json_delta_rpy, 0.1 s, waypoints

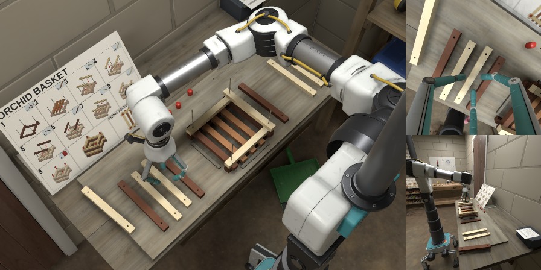R 437 92 67, -1 -1 -100, 0 -100 1, 42, tips 0 -28 199, 23 14 199, -24 14 200. Base. Camera -75 430 1264, 38 -36 -85, -70 -71 -1

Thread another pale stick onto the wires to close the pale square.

{"arm": {"position": {"x": 0.2, "y": 0.6, "z": -5.3}, "rotation": {"roll": 0.3, "pitch": -0.2, "yaw": 0.0}, "index": {"index_x": -0.1, "index_y": 0.0, "index_z": -0.1}, "middle": {"middle_x": -0.1, "middle_y": 0.0, "middle_z": -0.1}}, "base": {"forward": 0.0, "left": 0.2, "turn_left": 0.0}}
